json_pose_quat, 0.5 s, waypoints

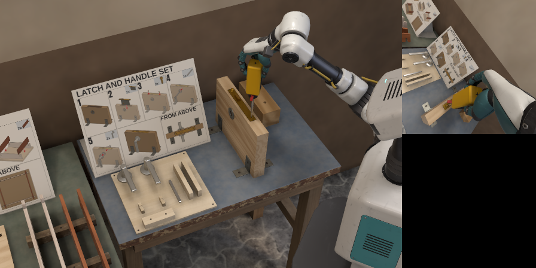R 468 -423 381, 1 0 -100, 98 -18 1, 34, tips 4 21 123, 25 67 124, 9 73 125, -11 43 56, -22 42 51. Base. Camera 5 871 1498, 31 -63 -71, -90 -44 0
{"arm": {"position": [0.468, -0.423, 0.381], "rotation": [0.002, 0.767, 0.642, 0.003], "gripper": 0.034, "thumb": [0.004, 0.021, 0.123], "index": [0.025, 0.067, 0.124], "middle": [0.009, 0.073, 0.125], "ring": [-0.011, 0.043, 0.056], "little": [-0.022, 0.042, 0.051]}, "base": [0.000, 0.000, 0.000]}

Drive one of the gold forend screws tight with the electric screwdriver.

{"arm": {"position": [0.467, -0.425, 0.381], "rotation": [0.004, 0.736, 0.677, 0.003], "gripper": 0.020, "thumb": [0.028, 0.063, 0.106], "index": [0.021, 0.052, 0.119], "middle": [0.005, 0.051, 0.116], "ring": [-0.011, 0.043, 0.055], "little": [-0.022, 0.041, 0.052]}}
